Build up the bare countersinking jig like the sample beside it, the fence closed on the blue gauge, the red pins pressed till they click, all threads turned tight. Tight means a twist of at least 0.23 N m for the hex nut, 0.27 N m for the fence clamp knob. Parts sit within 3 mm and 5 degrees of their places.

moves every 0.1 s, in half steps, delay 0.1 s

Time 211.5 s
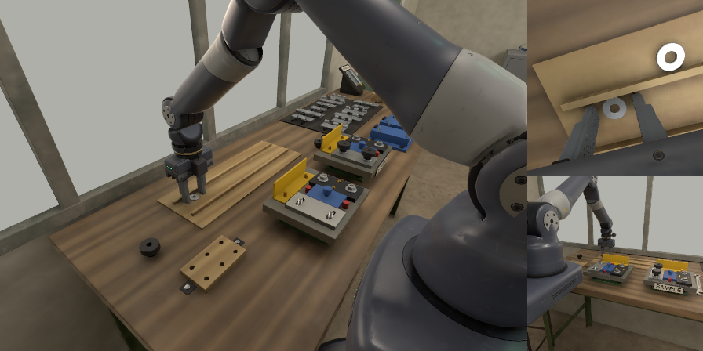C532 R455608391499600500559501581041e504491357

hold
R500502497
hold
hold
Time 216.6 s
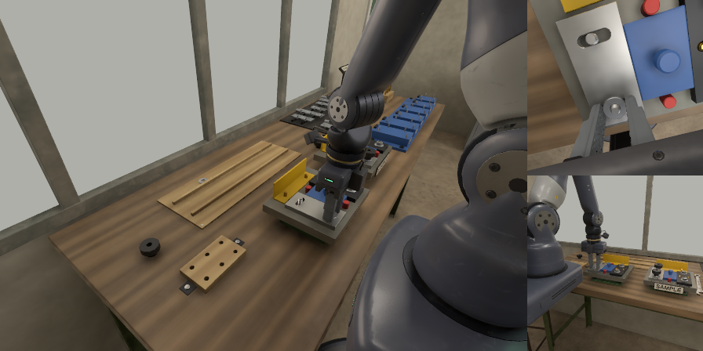C532 R536593359499600499559501581026e547452345

R501500501500500500511
hold
hold
hold
R497488500
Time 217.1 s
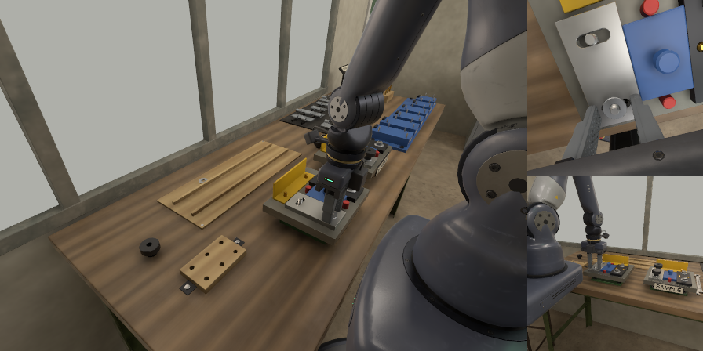C532 R536593359499600499559501581037e547453345

R494466503
R478450515
R451446531
R428456547500500500504
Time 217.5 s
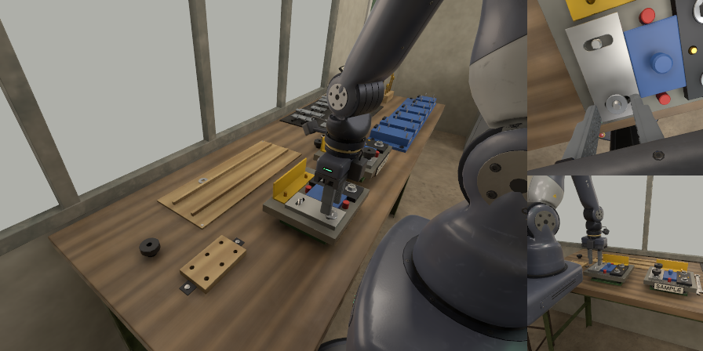C532 R534587360499600500559501581037e550449338

R418476554
R414492559
R410500560500500500500
R411504559
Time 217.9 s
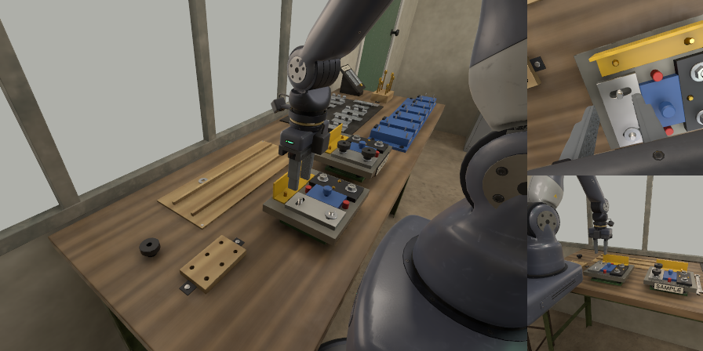C532 R517581372499600500558501581041e545450339

R411510559
R412514557
R414518556
R415522557
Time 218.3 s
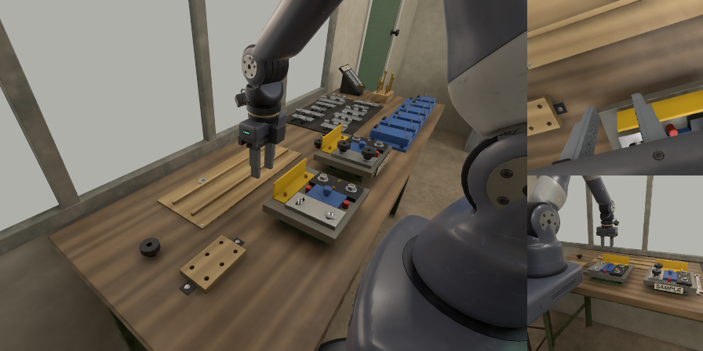C532 R497583384500600499559501581041e534458347

R414524556
R416526556
R418530554
R418536554
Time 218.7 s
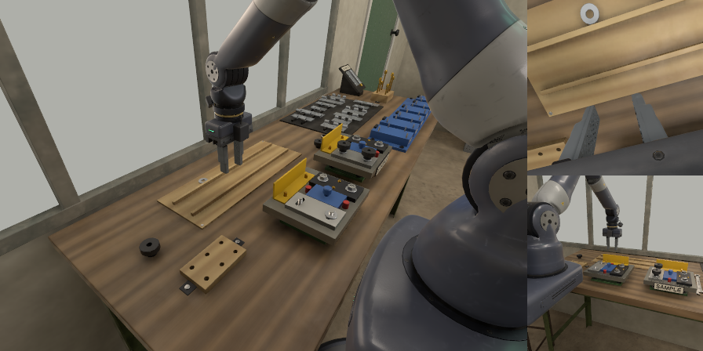C532 R478588397500600499559501581041e522471355

R419540553
R433542544
R454542531
R475534518
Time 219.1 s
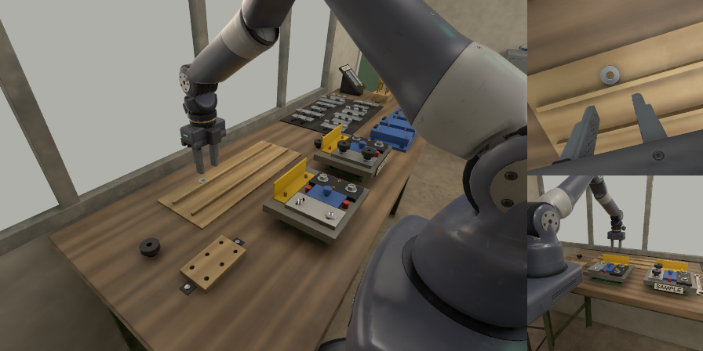C532 R461597408500600499559501581041e511488363

R490518507
R499506501
hold
R501500499501500499500
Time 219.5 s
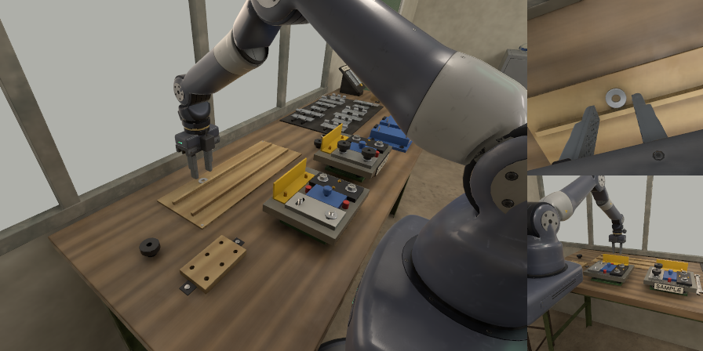C532 R457602410500600500559501581041e509494365

hold
R501498499500500500500
hold
R503500500
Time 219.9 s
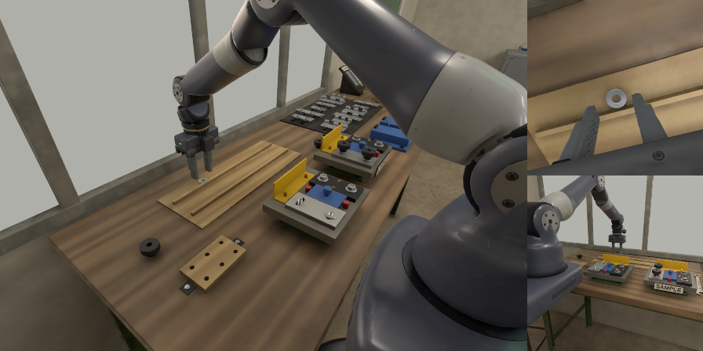C532 R457602410500600500558500581041e508494364

R503512500
R504524501499500501500
R503526503
R501520501
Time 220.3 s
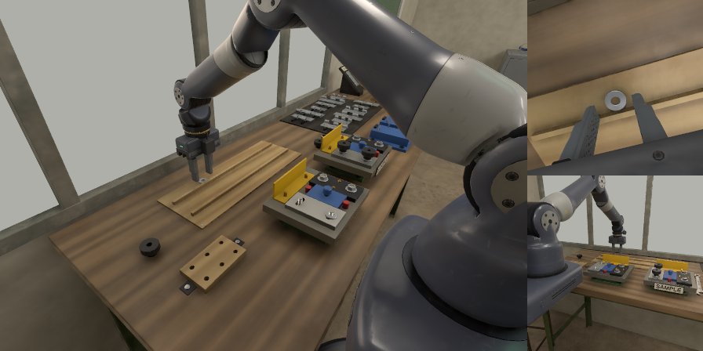C532 R457605410500600499559501581041e508496365

R501514499
R501510499
hold
hold
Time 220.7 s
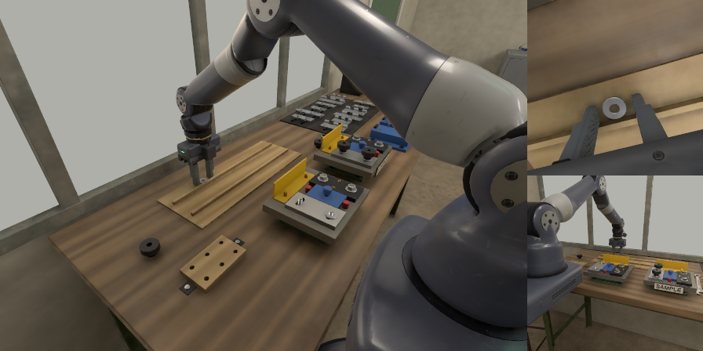C532 R457608410500600499559501581040e507498366

hold
R501502499500500500460
hold
hold
hold
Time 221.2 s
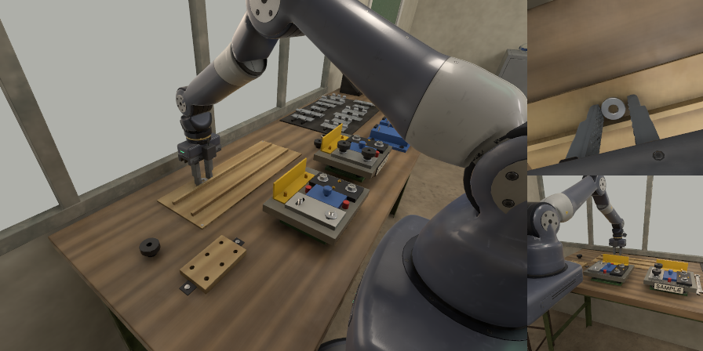C532 R458608411500600500559500581027e507499366

hold
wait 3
R500496500
R499488501
R504472498
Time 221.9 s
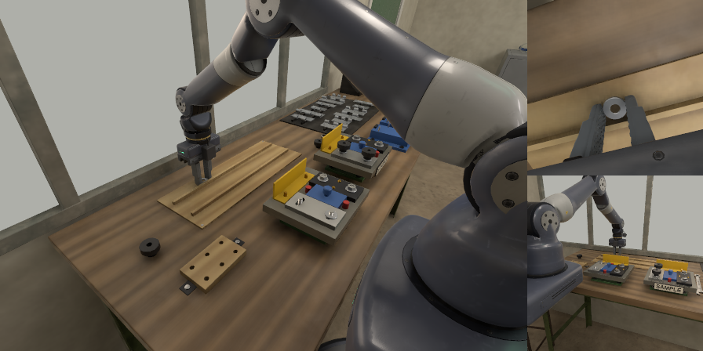C532 R457608410500600500558500581026e507499366

R514458491
R536448476
R557444463
R574446454
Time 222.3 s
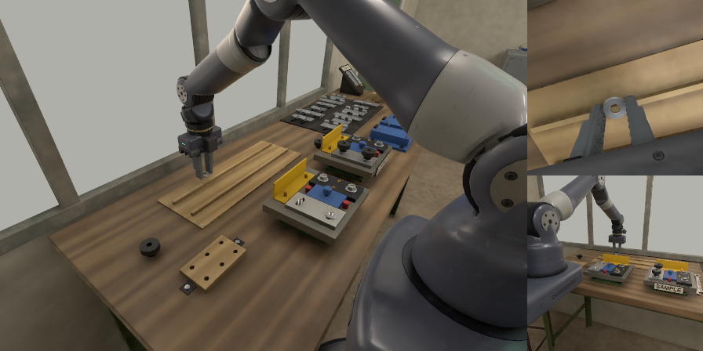C532 R461601408500600500559501581026e510491364

R578454450
R579460451
R581462450
R582466448
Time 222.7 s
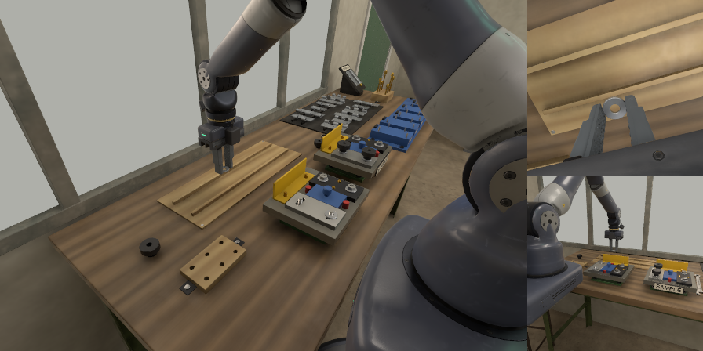C532 R477590398499600500559501581026e521473357

R582468448
R584472447
R584476447
R585482446
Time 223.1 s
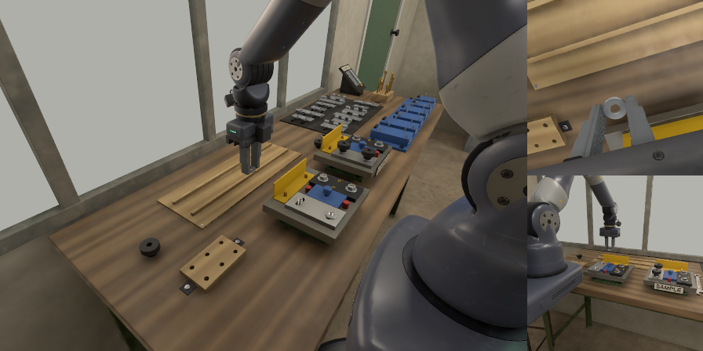C532 R495584387499600500559501581026e532460349

R585486446
R585496446
R579510451
R556524465
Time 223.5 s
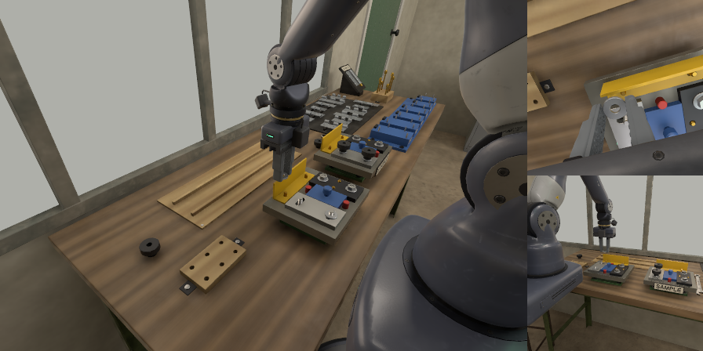C532 R513581375499600500559501581026e543452341

R533532479
R514526491
R504516498
hold
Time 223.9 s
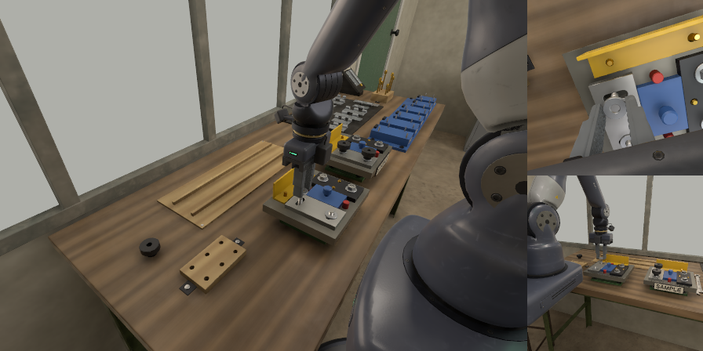C532 R522587370500600499559501581026e544452342

hold
hold
R501504499
R500508497
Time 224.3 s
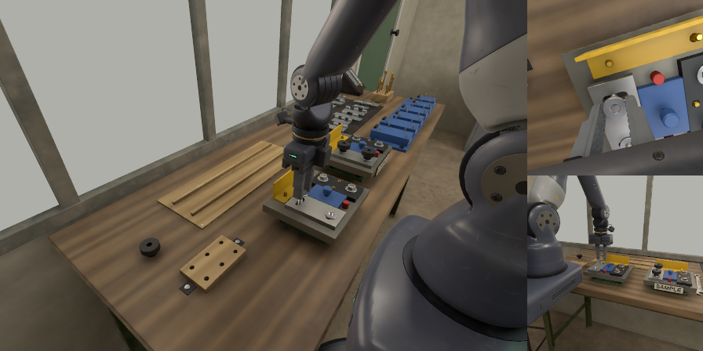C532 R521588370500600499559501581026e543453343

R499512499
R500514500
R501514501
R503512500
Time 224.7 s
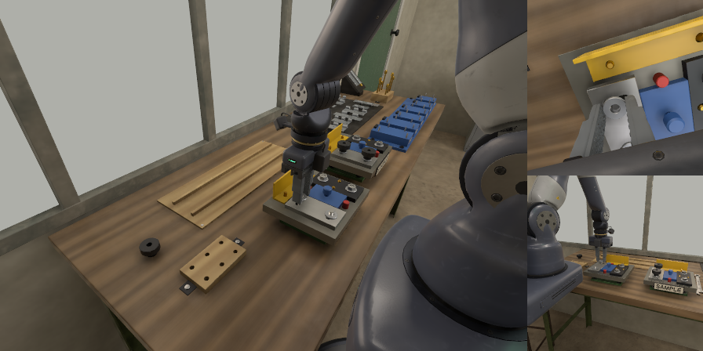C532 R521591370500600499559501581026e542454345

R501510499
R501510499
R500506500
hold
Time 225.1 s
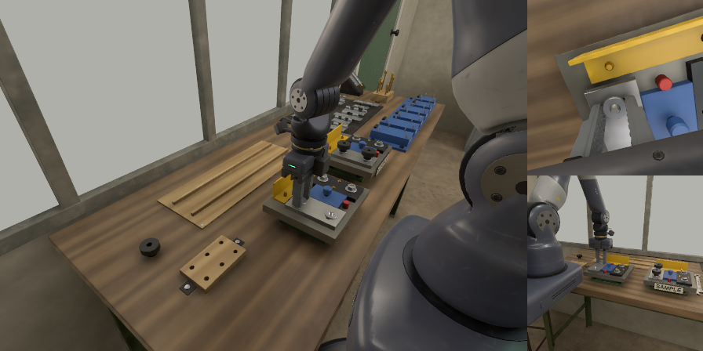C532 R521593370500600499559501581026e540456347

hold
hold
R501500499500500500511
hold
hold
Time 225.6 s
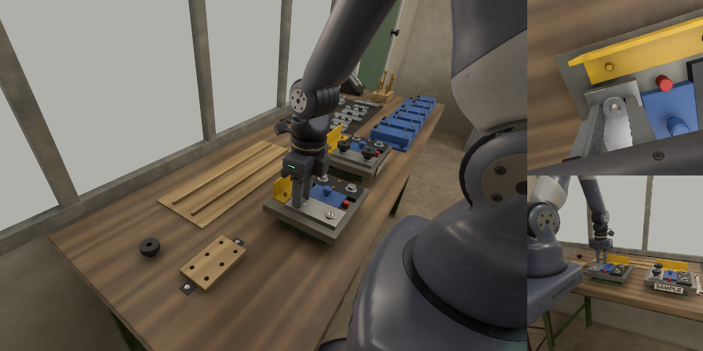C532 R521593370500600499559501581032e540456347

hold
R500488500
R499466501
R482452496500492500500
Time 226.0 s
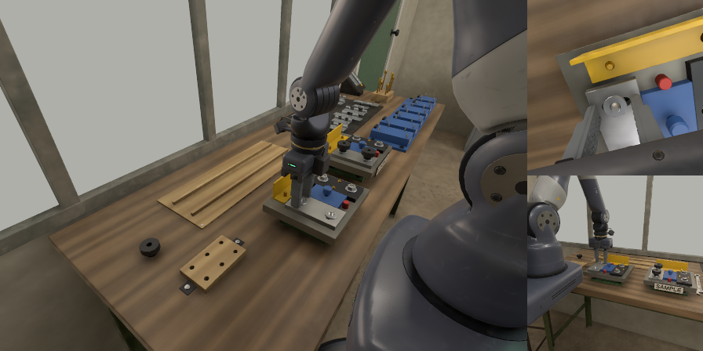C532 R521592370500600499559501581037e540455347

R456452486500478500500
R433462478500468500515
R426476476500466500500
R424488478499466501500
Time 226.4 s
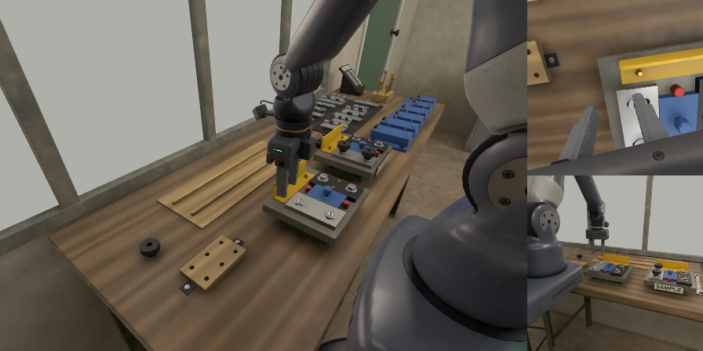C532 R511582366500600500544500590046e542451338

R424496478499464501500
R424500475500464500500
R426502476500466500500
R424504478499464501500
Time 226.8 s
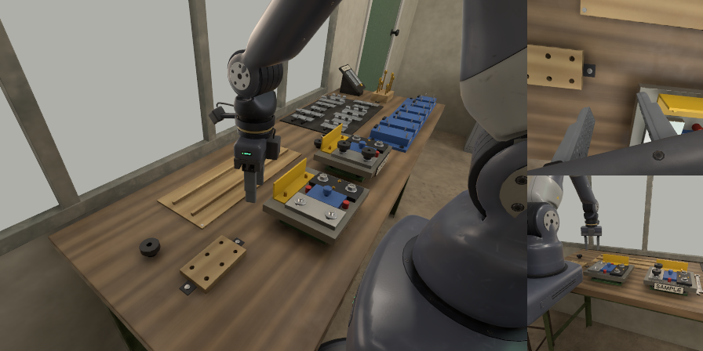C532 R494582361501600500518500598052e534453335

R424508478500464503500
R426510476500466503500
R427512478500466500500
R427512478500466500500
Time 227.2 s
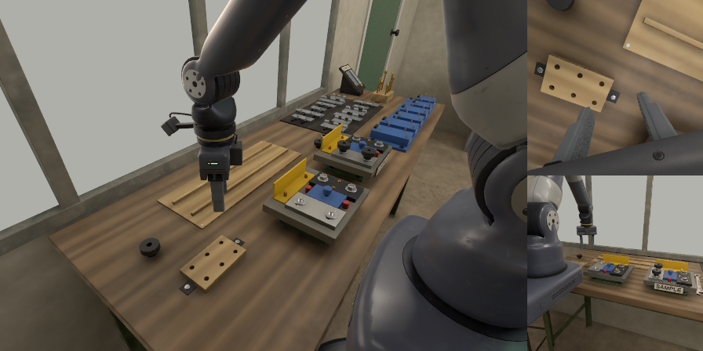C532 R477583356500600499492501600052e524458333

R426514476499466501500
R426518476500464503500
R426522476501464501500
R427524478500466500500
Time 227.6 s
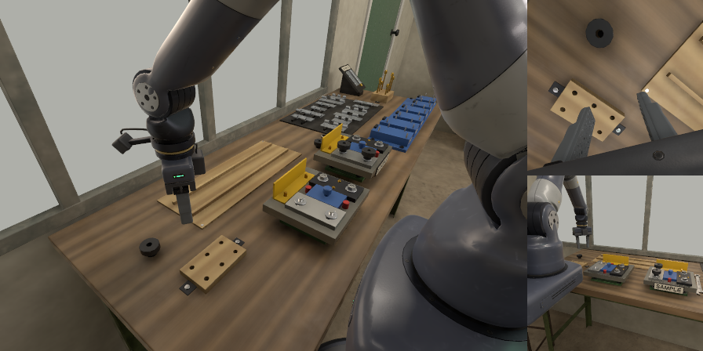C532 R461587351500600500465500594052e514465332

R427530478499466501500
R436534480499470501500
R456536486500478500500
R474530492501486501500
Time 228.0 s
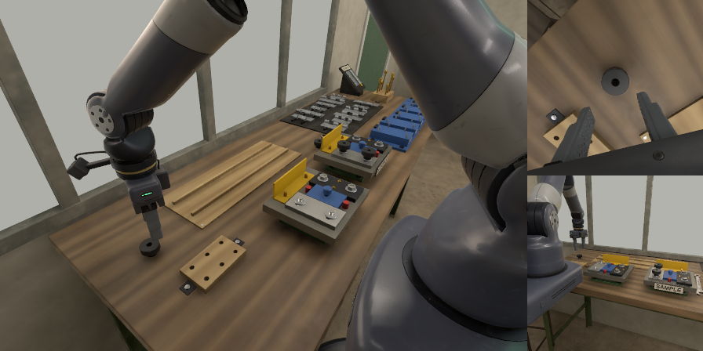C532 R446594346501600499444501583052e503474330

R491518497
R500506500
hold
hold
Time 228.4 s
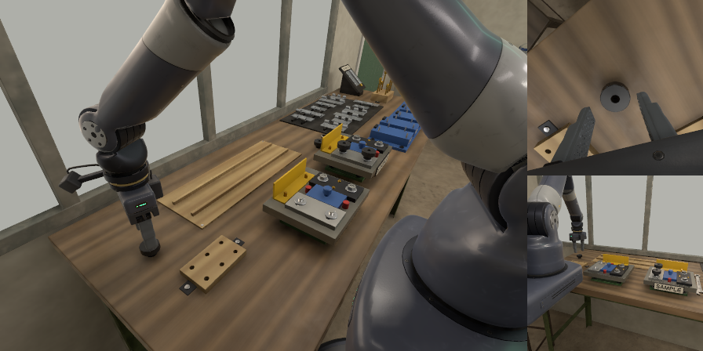C532 R443598346500600500441500581052e499479330

hold
hold
R504498501
hold
R504498501
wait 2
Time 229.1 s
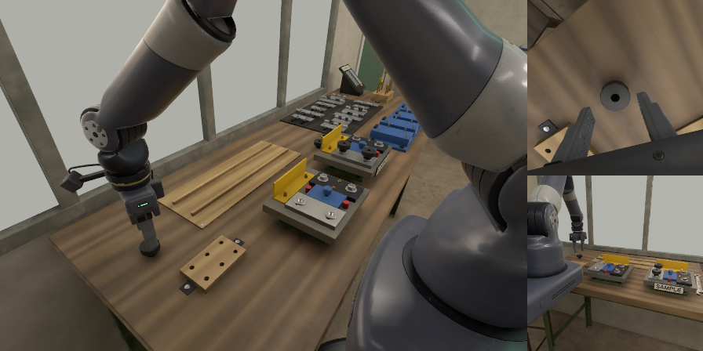C532 R444598346500600500441500581052e500479330

hold
R500510500
R499524499
R500540497
R501548499
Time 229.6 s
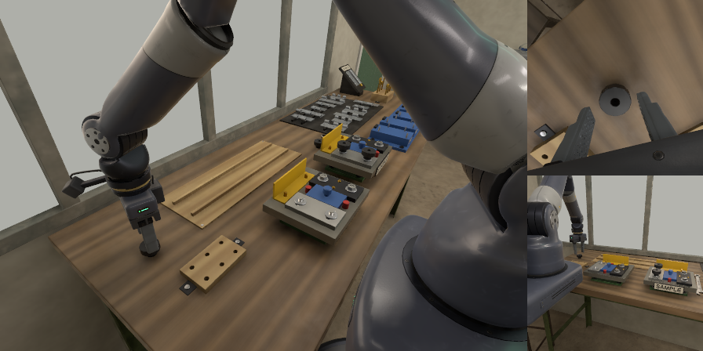C532 R443602346500600500441500581052e498480330

R503540500
R501522501
R503512500
R503508500
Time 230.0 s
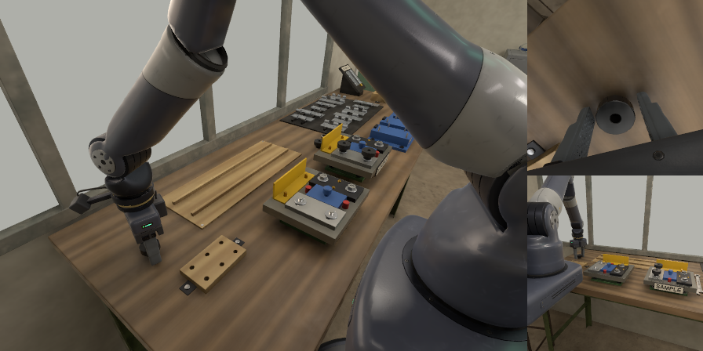C532 R443609346500600500441500581052e495486331

R503504500
R501502501499500501460
R501502501499500501460
R503502500500500500460
